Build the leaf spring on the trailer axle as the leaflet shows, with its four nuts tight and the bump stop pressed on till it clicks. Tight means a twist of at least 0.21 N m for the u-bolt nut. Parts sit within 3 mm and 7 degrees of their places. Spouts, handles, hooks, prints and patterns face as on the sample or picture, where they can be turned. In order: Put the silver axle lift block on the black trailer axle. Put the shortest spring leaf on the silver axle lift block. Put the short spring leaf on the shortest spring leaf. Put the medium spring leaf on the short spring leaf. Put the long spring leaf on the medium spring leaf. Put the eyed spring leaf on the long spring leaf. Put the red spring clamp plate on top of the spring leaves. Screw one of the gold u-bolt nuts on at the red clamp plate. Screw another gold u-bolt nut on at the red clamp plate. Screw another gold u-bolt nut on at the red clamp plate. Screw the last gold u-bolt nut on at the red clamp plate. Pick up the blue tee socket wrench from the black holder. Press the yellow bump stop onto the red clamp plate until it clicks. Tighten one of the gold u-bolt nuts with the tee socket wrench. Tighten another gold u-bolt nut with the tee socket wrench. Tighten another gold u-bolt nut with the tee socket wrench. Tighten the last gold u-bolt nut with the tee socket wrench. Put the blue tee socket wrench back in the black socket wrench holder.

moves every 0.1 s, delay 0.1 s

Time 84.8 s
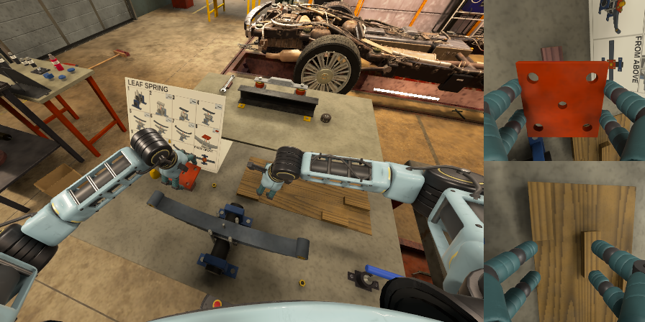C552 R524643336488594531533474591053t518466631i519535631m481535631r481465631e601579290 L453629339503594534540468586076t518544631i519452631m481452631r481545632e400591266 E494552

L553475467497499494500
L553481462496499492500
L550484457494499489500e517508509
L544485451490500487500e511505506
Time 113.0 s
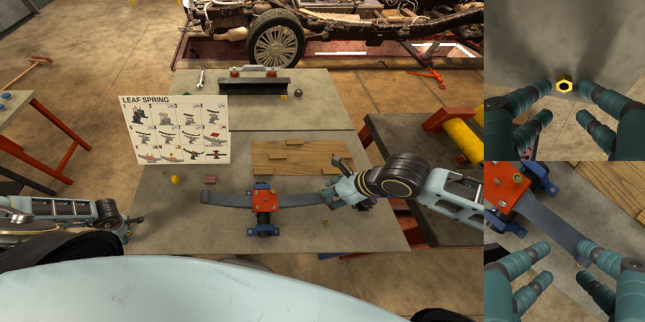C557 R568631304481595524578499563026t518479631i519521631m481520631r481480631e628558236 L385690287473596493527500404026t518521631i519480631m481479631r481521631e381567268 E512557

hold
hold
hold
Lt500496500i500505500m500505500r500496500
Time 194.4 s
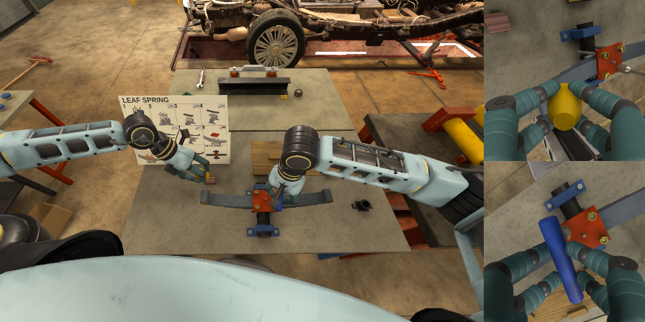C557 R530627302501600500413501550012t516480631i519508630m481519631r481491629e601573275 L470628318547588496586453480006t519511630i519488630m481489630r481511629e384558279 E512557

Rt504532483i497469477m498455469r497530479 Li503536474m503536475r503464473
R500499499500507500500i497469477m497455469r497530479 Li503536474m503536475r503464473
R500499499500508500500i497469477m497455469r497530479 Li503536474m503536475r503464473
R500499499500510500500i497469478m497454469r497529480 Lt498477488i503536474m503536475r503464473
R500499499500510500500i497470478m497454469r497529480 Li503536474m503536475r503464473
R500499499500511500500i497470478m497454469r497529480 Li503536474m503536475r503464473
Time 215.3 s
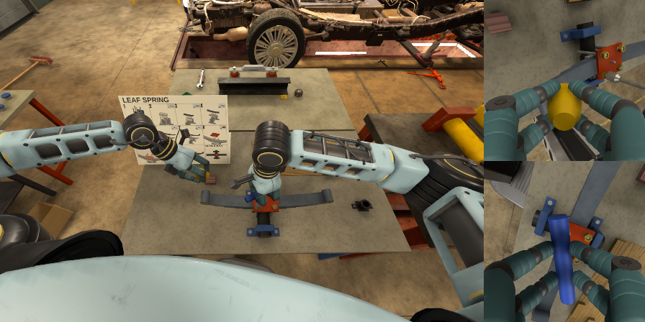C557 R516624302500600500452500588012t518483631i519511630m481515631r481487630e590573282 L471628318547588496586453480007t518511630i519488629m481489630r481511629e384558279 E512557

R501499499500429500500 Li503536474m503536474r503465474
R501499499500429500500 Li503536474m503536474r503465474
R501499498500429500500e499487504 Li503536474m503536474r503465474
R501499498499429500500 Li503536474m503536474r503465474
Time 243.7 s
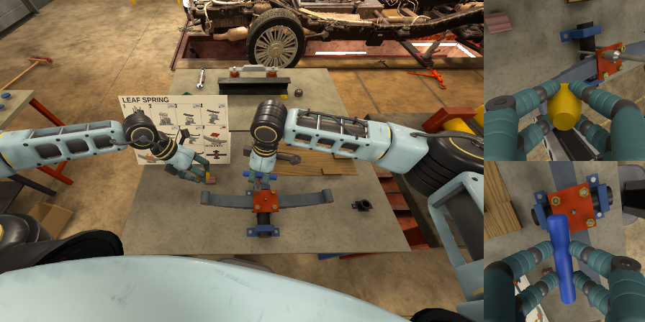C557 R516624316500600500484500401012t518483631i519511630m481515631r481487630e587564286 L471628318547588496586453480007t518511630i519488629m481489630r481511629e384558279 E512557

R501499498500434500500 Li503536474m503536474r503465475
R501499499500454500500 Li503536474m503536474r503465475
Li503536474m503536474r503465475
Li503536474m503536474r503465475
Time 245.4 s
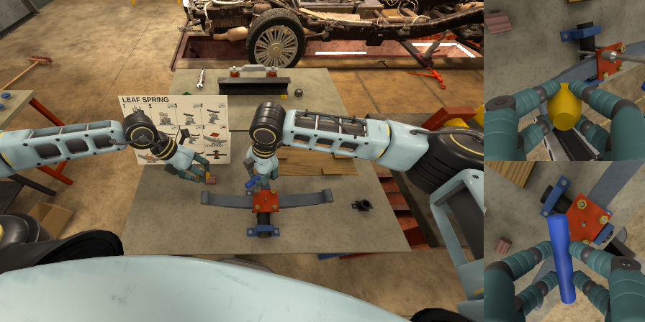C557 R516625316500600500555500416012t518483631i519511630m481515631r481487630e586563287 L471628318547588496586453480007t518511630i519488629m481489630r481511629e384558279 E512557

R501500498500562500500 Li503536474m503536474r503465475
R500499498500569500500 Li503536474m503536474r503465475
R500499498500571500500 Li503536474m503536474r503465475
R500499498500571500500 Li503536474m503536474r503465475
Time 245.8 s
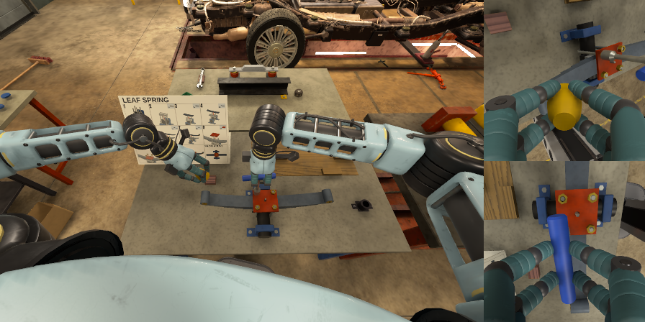C557 R515626315500600500488500401012t518483631i519511630m481515631r481487630e586565286 L471628318547588496586453480007t518511630i519488629m481489630r481511629e384558279 E512557

R500499499500571500500e499506499 Li503536474m503536474r503465475
R500499499501571500500 Li503536474m503536474r503465475
R500499499500571500500 Li503536474m503536474r503465475
R500499499500571500500 Li503536474m503536474r503465475
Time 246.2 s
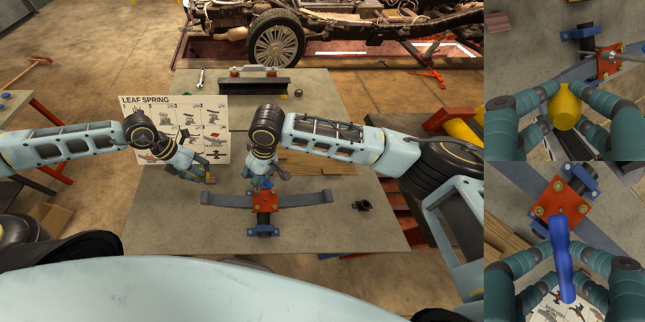C557 R515626316500600500419500442012t518483631i519511630m481515631r481487630e586567286 L471628318547588496586453480007t518511630i519488629m481489630r481511629e384558279 E512557

R501499500500571500500 Li503536474m503536474r503465475
R501499500501571500500 Li503536474m503536474r503465475
R501499499501571500500e499510497 Li503536474m503536474r503465475
R501499499501571501500 Li503536474m503536474r503465475
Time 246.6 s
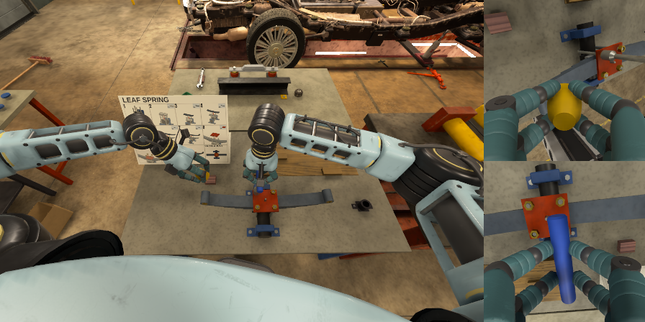C557 R515626316500600499402500520012t518483631i519511630m481515631r481487630e585571285 L471628318547588496586453480007t518511630i519488629m481489630r481511629e384558279 E512557

R501499499501571501500 Li503536474m503536474r503465475
R501499499500571500500e498510497 Li503536474m503536474r503465475
R501499499500571500500 Li503536474m503536474r503465475
R502499499500571500500 Li503536474m503536474r503465475
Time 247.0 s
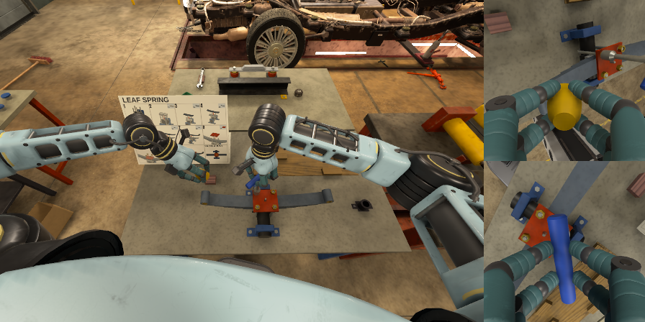C557 R515626316500600499449500586012t518483631i519511630m481515631r481487630e585575284 L471628318547588496586453480007t518511630i519488629m481489630r481511629e384558279 E512557

R502499499501571500500 Li503536474m503536474r503465475
R502499499501571500500e497512496 Li503536474m503536474r503465475
R501499499501571500500 Li503536474m503536474r503465475
R501499498500571500500 Li503536474m503536474r503465475
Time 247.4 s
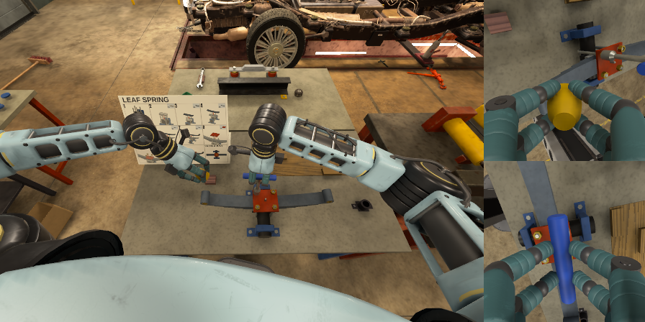C557 R516626316500600500528500596012t518483631i519511630m481515631r481487630e584579282 L471628318547588496586453480007t518511630i519488629m481489630r481511629e384558279 E512557

R501499498500571500500 Li503536474m503536474r503465475
R502499498501571500500e495513494 Li503536474m503536474r503465475
R502499498501571500500 Li503536474m503536474r503465475
R501498498501566500500 Li503536474m503536474r503465475
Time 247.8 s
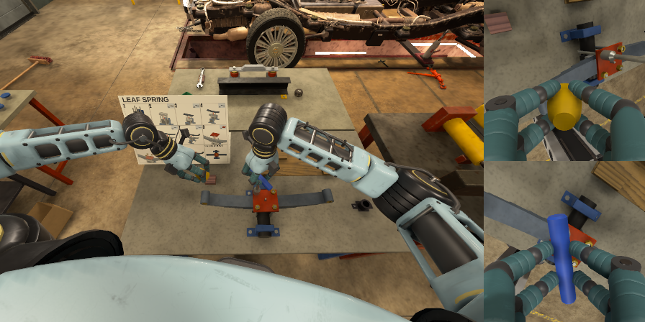C557 R516626316500600500590500544012t518483631i519511630m481515631r481487630e582584280 L471628318547588496586453480007t518511630i519488629m481489630r481511629e384558279 E512557

R501493498500543500500 Li503536474m503536474r503465475
R501489498500514500500 Li503536474m503536474r503465475
R501490498500479500500e503489506 Li503536474m503536474r503465475
R500493498500452500500e509476511 Li503536474m503536474r503465475
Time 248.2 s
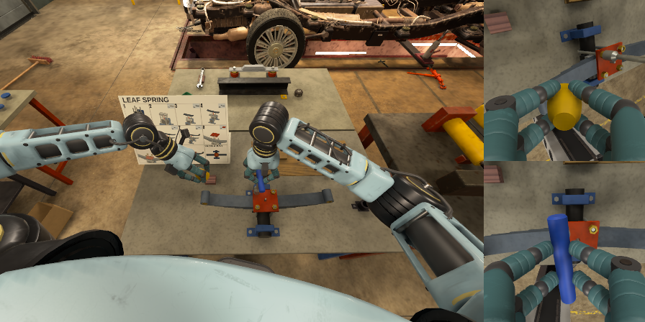C557 R516624316500600500600500502012t518483631i519511630m481515631r481487630e581587279 L471628318547588496586453480007t518511630i519488629m481489630r481511629e384558279 E512557

R501497498500437500500e510473511 Li503536474m503536474r503465475
R502498499500431500500 Li503536474m503536474r503465475
R502498499500430500500 Li503536474m503536474r503465475
R501498498500429500500 Li503536474m503536474r503465475
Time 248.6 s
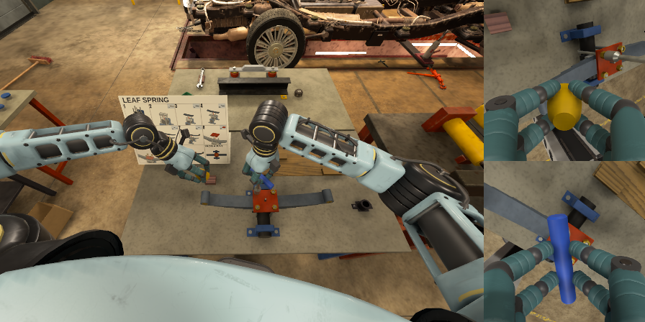C557 R516624316500600500575500567012t518483631i519511630m481515631r481487630e584580282 L471628318547588496586453480007t518511630i519488629m481489630r481511629e384558279 E512557

R501498498500429500500 Li503536474m503536474r503465475
R501499498499429500500e504486505 Li503536474m503536474r503465475
R501499499499429500500 Li503536474m503536474r503465475
R501499499499429500500 Li503536474m503536474r503465475
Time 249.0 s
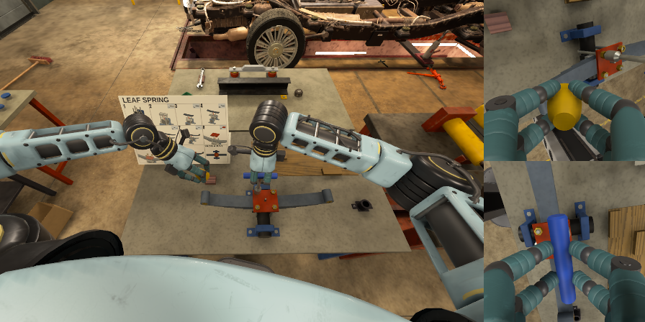C557 R516623316500600500501500600012t518483631i519511630m481515631r481487630e585575284 L471628318547588496586453480007t518511630i519488629m481489630r481511629e384558279 E512557

R501499499500429500500 Li503536474m503536474r503465475
R501498499500429501500 Li503536474m503536474r503465475
R501498498500429501500e502487503 Li503536474m503536474r503465475
R501498498499429500500 Li503536474m503536474r503465475
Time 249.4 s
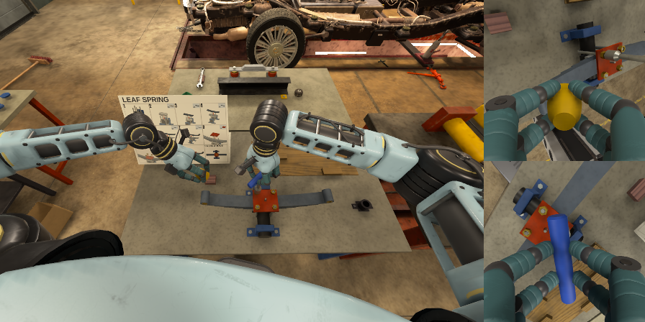C557 R516623316500600500427500569012t518483631i519511630m481515631r481487630e586571285 L471628318547588496586453480007t518511630i519488629m481489630r481511629e384558279 E512557

R501499498500429500500 Li503536474m503536474r503465475
R500499498500429500500 Li503536474m503536474r503465475
R500499499500429500500 Li503536474m503536474r503465475
R501498499500429500500 Li503536474m503536474r503465475
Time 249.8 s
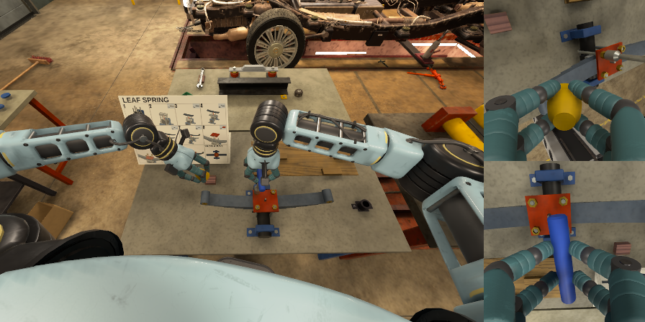C557 R516624316500600500400500493012t518483631i519511630m481515631r481487630e587568285 L471628318547588496586453480007t518511630i519488629m481489630r481511629e384558279 E512557

R501498498500429500500 Li503536474m503536474r503465475
R501499498500429500500 Li503536474m503536474r503465475
R501499498500429500500 Li503536474m503536474r503465475
R501499499500429500500 Li503536474m503536474r503465475
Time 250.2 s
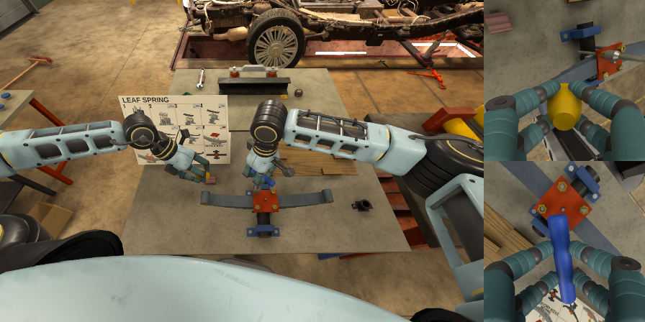C557 R516624316500600500438500422012t518483631i519511630m481515631r481487630e587566286 L471628318547588496586453480007t518511630i519488629m481489630r481511629e384558279 E512557

R501498498500429500500 Li503536474m503536474r503465475
R501498498500429500500 Li503536474m503536474r503465475
R501498498500429500500 Li503536474m503536474r503465475
R501499499500434500500 Li503536474m503536474r503465475
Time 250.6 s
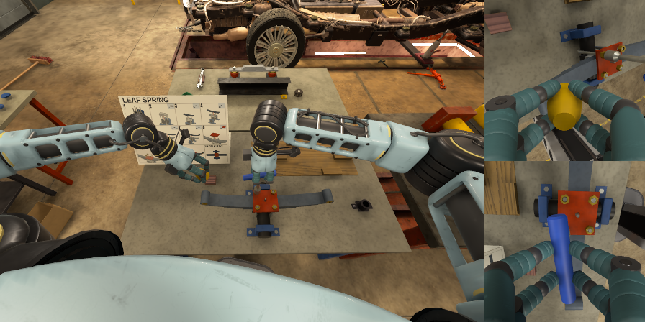C557 R516623316500600499516499401012t518483631i519511630m481515631r481487630e587564286 L471628318547588496586453480007t518511630i519488629m481489630r481511629e384558279 E512557

R501499499500454500500 Li503536474m503536474r503465475
Li503536474m503536474r503465475
Li503536474m503536474r503465475
Li503536474m503536474r503465475
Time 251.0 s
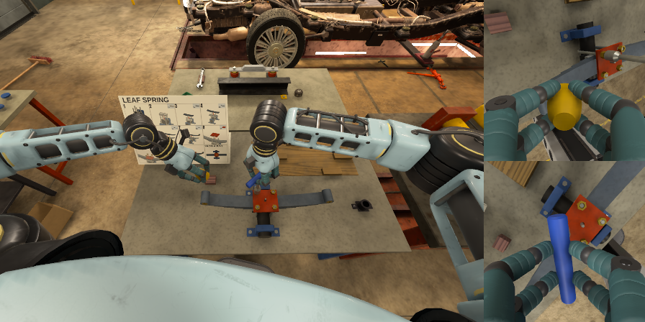C557 R516623316500600499561499421012t518483631i519511630m481515631r481487630e587563287 L471628318547588496586453480007t518511630i519488629m481489630r481511629e384558279 E512557

Li503536474m503536474r503465475
Li503536474m503536474r503465475
R500500498501502500500 Lt499477487i503536474m503536474r503465475
R500501498500505500500 Li503536474m503536474r503465475
R500504498500506501500 Li503536474m503536474r503465475
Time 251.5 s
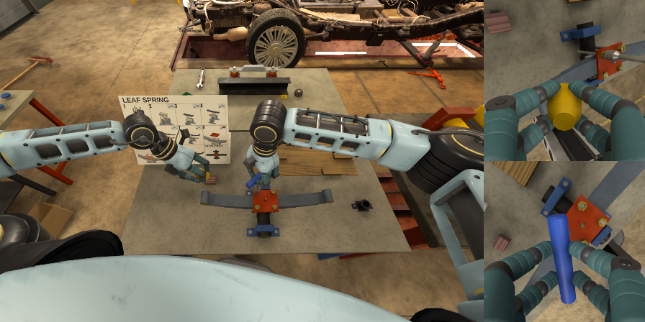C557 R516624316500600500561500421012t518483631i519511630m481515631r481487630e587563287 L471628318547588496586453480006t519511630i519488629m481489630r481511629e384558279 E512557

R500507499 Lt498477487i503536473m503536473r503465475
R501507499500516500500 Li503536473m503536473r503465475
R501504498500537500500e499503500 Li503536473m503536473r503465475
R500501498501556500500e498504500 Li503536474m503536474r503465475
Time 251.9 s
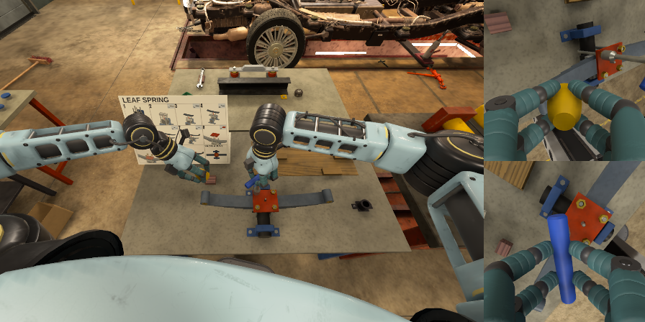C557 R516626316500600499550499413012t518483631i519511630m481515631r481487630e586564286 L471628318547588496586453480006t519511630i519488629m481489630r481511629e384558279 E512557

R500499498501566500500 Li503536473m503536473r503465475
R500499498500570500500 Li503536473m503536473r503465475
R500499498500571500500 Li503536473m503536473r503465475
R500499498500571500500 Li503536473m503536473r503465475
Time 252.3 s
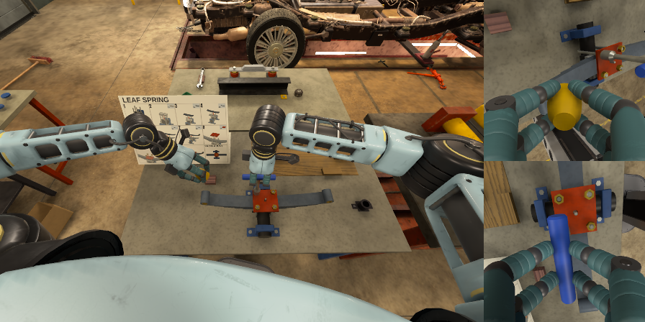C557 R516626315500600500477500403012t518483631i519511630m481515631r481487630e586566286 L471628318547588496586453480006t519511630i519488629m481489630r481511629e384558279 E512557

R500499498501571500500e498507499 Li503536473m503536473r503465475
R500499499500571500500 Li503536473m503536473r503465475
R500499499500571500500 Li503536473m503536473r503465475
R500499499500571501500 Li503536473m503536473r503465475
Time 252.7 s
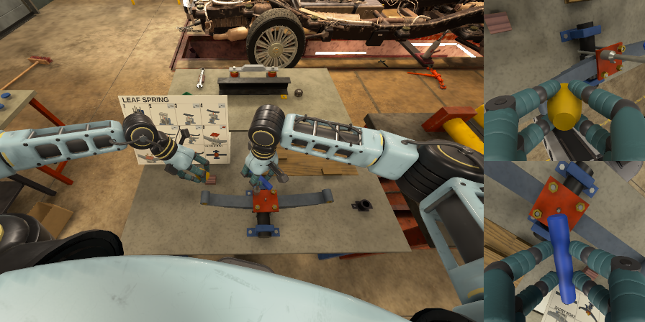C557 R515626316500600500413500451012t518483631i519511630m481515631r481487630e586569285 L471628318547588496586453480006t519511630i519488629m481489630r481511629e384558279 E512557

R501499499501571500500 Li503536473m503536473r503465475
R501499499501571500500e497509498 Li503536473m503536473r503465475
R501499499500571500500 Li503536473m503536473r503465475
R501499500500571501500 Li503536473m503536473r503465475
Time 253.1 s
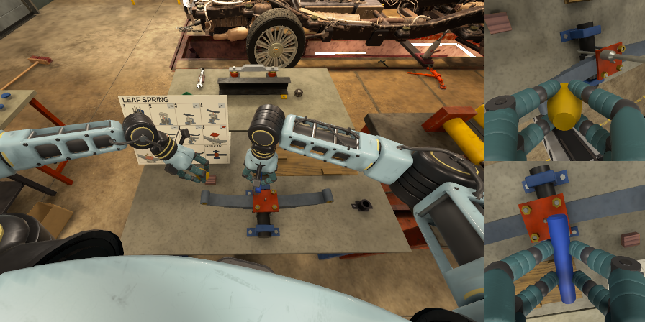C557 R515626316500600500405500531012t518483631i519511630m481515631r481487630e585573285 L471628318547588496586453480006t519511630i519488629m481489630r481511629e384558279 E512557

R501499500500571501500 Li503536473m503536473r503465475
R501499499500571500500 Li503536473m503536473r503465475
R501499499501571500500e497511496 Li503536473m503536473r503465475
R501499499501571500500 Li503536473m503536473r503465475
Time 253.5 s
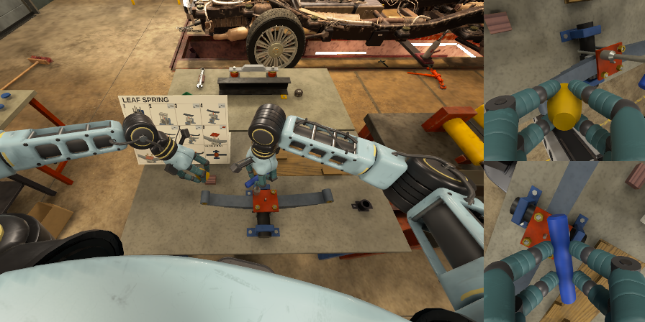C557 R515626316500600499458501591012t518483631i519511630m481515631r481487630e584577283 L471628318547588496586453480006t519511630i519488629m481489630r481511629e384558279 E512557

R501499499501571500500 Li503536473m503536473r503465475
R502499499500571500500 Li503536473m503536473r503465475
R502499498500571500500e496513495 Li503536473m503536473r503465475
R502499498500571500500 Li503536473m503536473r503465475
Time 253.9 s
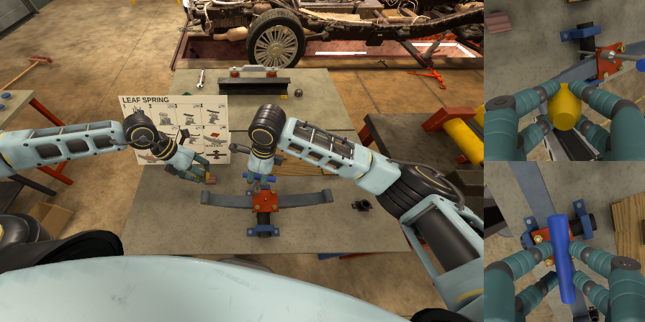C557 R516626316500600500539500592012t518483631i519511630m481515631r481487630e583581282 L471628318547588496586453480006t519511630i519488629m481489630r481511629e384558279 E512557

R501499498501571500500e499504498 Li503536473m503536473r503465475
R502499498501571500500 Li503536473m503536473r503465475
R502499498501571500500e497507497 Li503536473m503536473r503465475
R501495498500555500500 Li503536473m503536473r503465475
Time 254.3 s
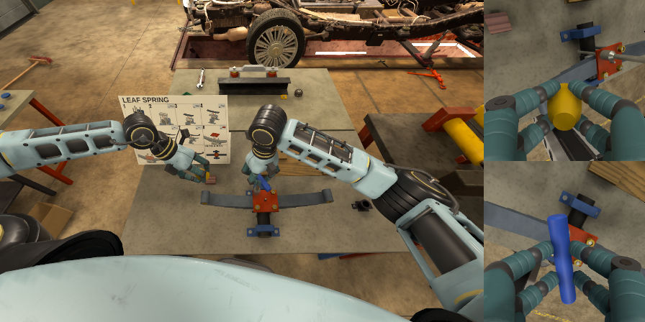C557 R516627316500600500594500534012t518483631i519511630m481515631r481487630e582584280 L471628318547588496586453480006t519511630i519488629m481489630r481511629e384558279 E512557

R501489498500530500500 Li503536473m503536473r503465475
R501487498500496500500 Li503536473m503536473r503465475
R501490498500464500500 Li503536473m503536473r503465475
R501495498500443500500 Li503536473m503536473r503465475
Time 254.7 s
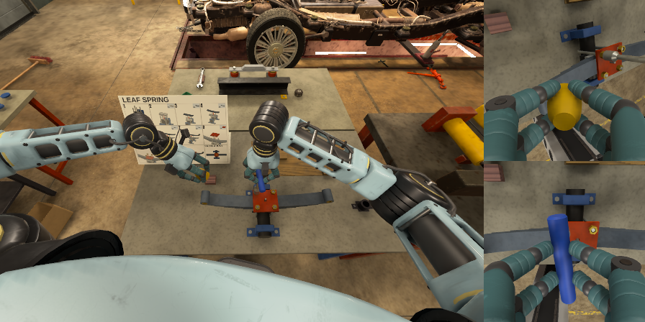C557 R516624316500600500600500507012t518483631i519511630m481515631r481487630e582585280 L471628318547588496586453480006t519511630i519488629m481489630r481511629e384558279 E512557

R501498499500433500500e506483507 Li503536473m503536473r503465475
R501498499500430500500 Li503536473m503536473r503465475
R501499499500430500500 Li503536473m503536473r503465475
R501499498500429500500 Li503536473m503536473r503465475
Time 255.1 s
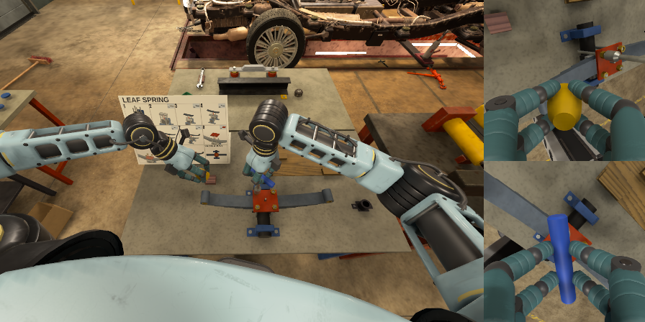C557 R516623316500600500567500574012t518483631i519511630m481515631r481487630e583581282 L471628318547588496586453480006t519511630i519488629m481489630r481511629e384558279 E512557

R501499498500429500500 Li503536473m503536473r503465475
R501498498500429500500e504485505 Li503536473m503536473r503465475
R501499498499429500500 Li503536473m503536473r503465475
R501498499499429500500 Li503536473m503536473r503465475
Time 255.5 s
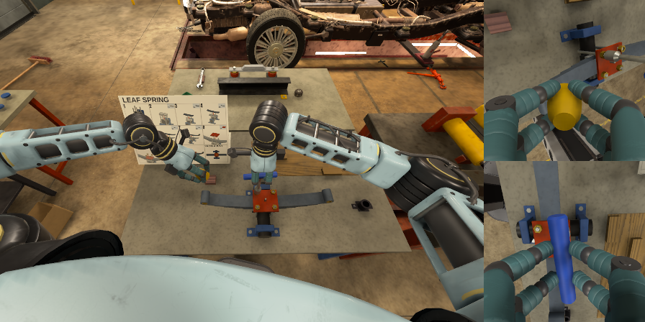C557 R516623316500600500491500600012t518483631i519511630m481515631r481487630e585576283 L471628318547588496586453480006t519511630i519488629m481489630r481511629e384558279 E512557

R501498499499429500500 Li503536473m503536473r503465475
R501499499499429500500 Li503536473m503536473r503465475
R501499499500429501500e501487504 Li503536473m503536473r503465475
R501499498500429501500 Li503536473m503536473r503465475
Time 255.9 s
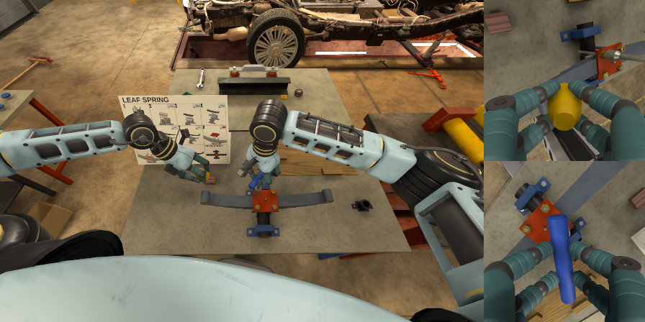C557 R516623316500600500421500561012t518483631i519511630m481515631r481487630e586572284 L471628318547588496586453480006t519511630i519488629m481489630r481511629e384558279 E512557

R501498498500429500500 Li503536473m503536473r503465475
R501498498500429500500 Li503536473m503536473r503465475
R501498499500429500500 Li503536473m503536473r503465475
R501499499500429500500 Li503536473m503536473r503465475
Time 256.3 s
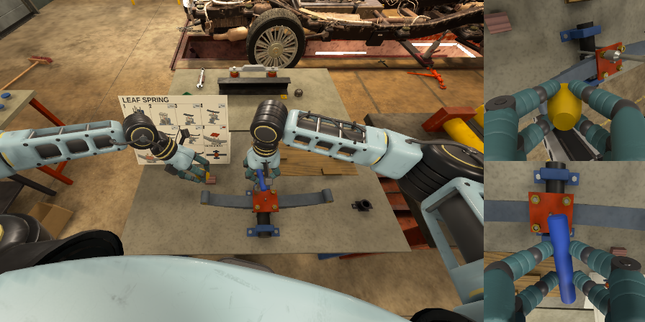C557 R516623316500600500402500483012t518483631i519511630m481515631r481487630e586569285 L471628318547588496586453480006t519511630i519488629m481489630r481511629e384558279 E512557

R501499498500429500500 Li503536473m503536473r503465475
R501499498500429500500e500488503 Li503536473m503536473r503465475
R501499498500429500500 Li503536473m503536473r503465475
R501498499500429500500 Li503536473m503536473r503465475
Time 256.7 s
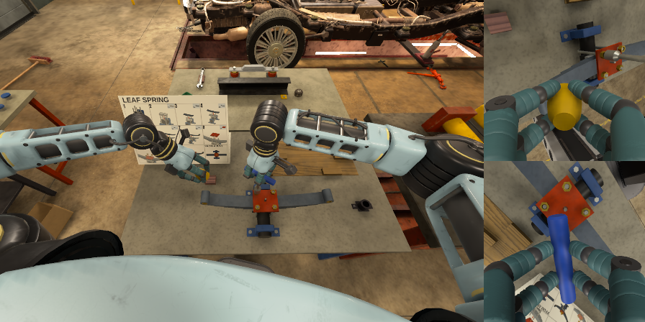C557 R516624316500600500446500416012t518483631i519511630m481515631r481487630e587566286 L471628318547588496586453480006t519511630i519488629m481489630r481511629e384558279 E512557

R501498498500429500500t500529484i501466478m501458467r501534477 Li503536473m503536473r503465475
R501498498500429500500 Li503536473m503536473r503465475
R501499498500429500500 Li503536473m503536473r503465475
R501499498500443500500 Li503536473m503536473r503465475
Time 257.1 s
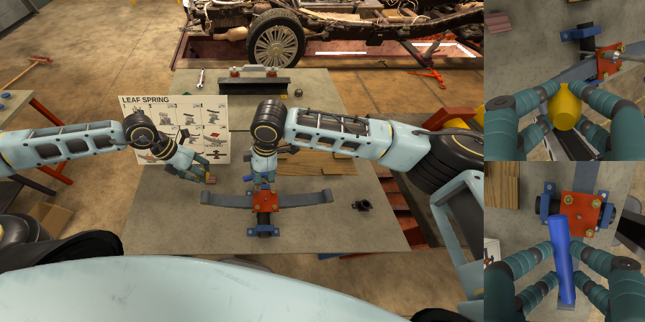C557 R516623316500600499526500403012t518483631i519511630m481515631r481487630e587563287 L471628318547588496586453480006t519511630i519488629m481489630r481511629e384558279 E512557

R501499499500466500500 Li503536473m503536473r503465475
Li503536473m503536473r503465475
Li503536473m503536473r503465475
Lt498477488i503536473m503536474r503465475
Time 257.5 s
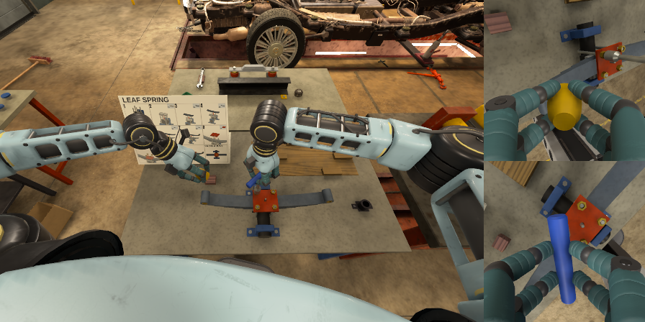C557 R516623316500600499561499421012t518483631i519511630m481515631r481487630e587562287 L471628318547588496586453480006t519511630i519488629m481489630r481511629e384558279 E512557

R500498498 Li503536473m503536474r503465475
Li503536473m503536473r503465475
Li503536473m503536473r503465475
R500498498501499500500 Li503536473m503536473r503465475
Li503536473m503536474r503465475
Li503536473m503536474r503465475
Li503536473m503536474r503465475
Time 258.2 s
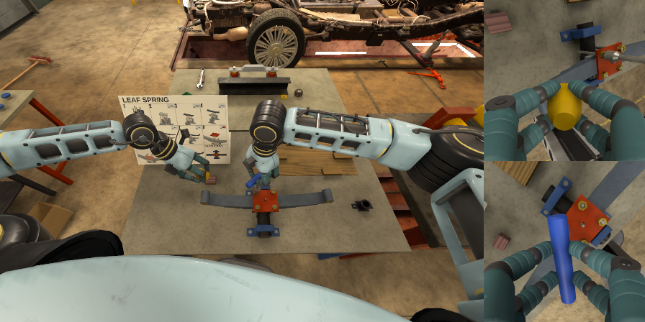C557 R516623315500600500562500422012t518483631i519511630m481515631r481487630e587562287 L471628318547588496586453480006t519511630i519488629m481489630r481511629e384558279 E512557

Li503536473m503536473r503465475
Li503536473m503536473r503465475
Li503536473m503536474r503465475
R501499498500501501500 Li503536473m503536474r503465475
R500501498500503501500 Li503536473m503536474r503465475
R500503498500505500500 Li503536473m503536473r503465475
R500507498 Li503536473m503536473r503465475
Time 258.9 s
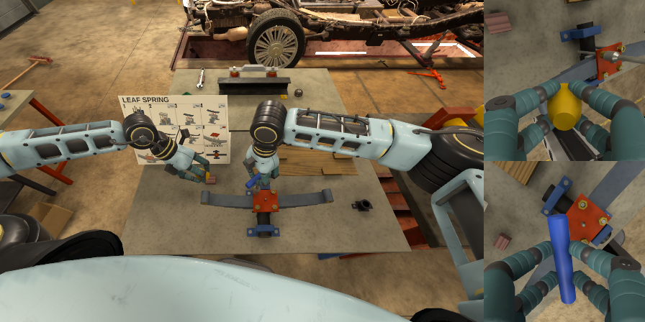C557 R516624315500600500561500420012t518483631i519511630m481515631r481487630e587562287 L471628318547588496586453480006t519511630i519488629m481489630r481511629e384558279 E512557

R500508498500508500500 Li503536473m503536474r503465475
R500506498500528500500e499502500 Li503536473m503536474r504465475
R501503498500550500500 Li503536473m503536474r504465475
R501503498500566500500 Li503536473m504536473r504465475
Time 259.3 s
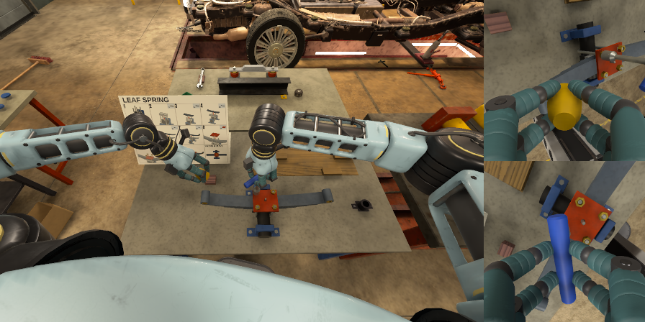C557 R515625316500600500544500410012t518483631i519511630m481515631r481487630e586563287 L471628318547588496586453480006t519511630i519488629m481489630r481511629e384558279 E512557

R501503499500572501500 Li503536473m504536473r504465475
R501503499500574501500 Li503536473m504536474r504465475
R500503499500575501500 Li503536473m504536474r504465475
R500503499500575500500e498510498 Li503536473m504536474r504465475
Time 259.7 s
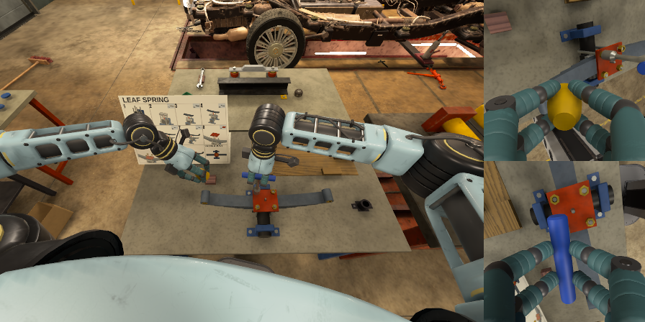C557 R515625316500600500465500406012t518483631i519511630m481515631r481487630e586566287 L471628318547588496586453480006t519511630i519488629m481489630r481511629e384558279 E512557

R500502499500575500500 Li504536473m504536473r504465475
R500499499500575500500 Li504536473m504536473r504465475
R500499499501575501500 Li504536473m504536474r504465475
R500499499501575501500e499510497 Li504536473m504536474r504465475
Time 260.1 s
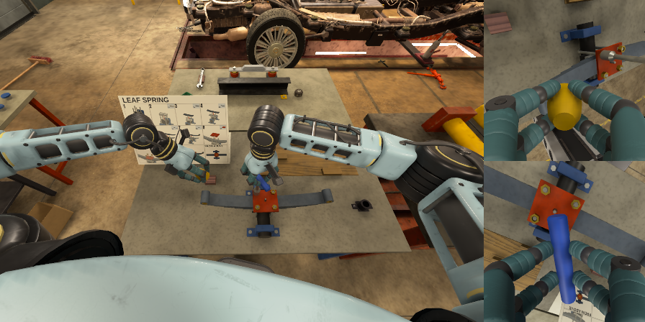C557 R515626315500600500406500467012t518483631i519511630m481515631r481488630e585569285 L471628318547588496586453480006t519511630i519488629m481489630r481511629e384558279 E512557

R501499499501575501500 Li504536473m504536474r504465475
R501499499500575500500 Li504536473m504536473r504465475
R501499500500572500500 Li504536473m504536473r504465475
R500499499500561500500 Li504536473m504536474r504465475
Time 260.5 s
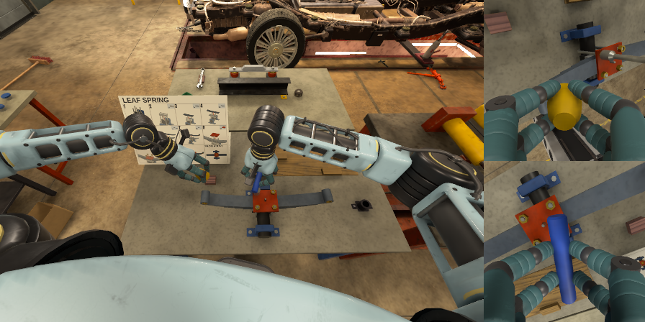C557 R515627316500600500414500551012t518483631i519511630m481515631r481488630e585573284 L471628318547588496586453480006t519511630i519488629m481489630r481511629e384558279 E512557

R500499499500548500500e499506498 Li504536473m504536474r504465475
R501499499501539500500 Li504536473m504536474r504465475
R501499499501535501500 Li504536473m504536474r504465475
R501499498500534501500 Li504536473m504536474r504465475
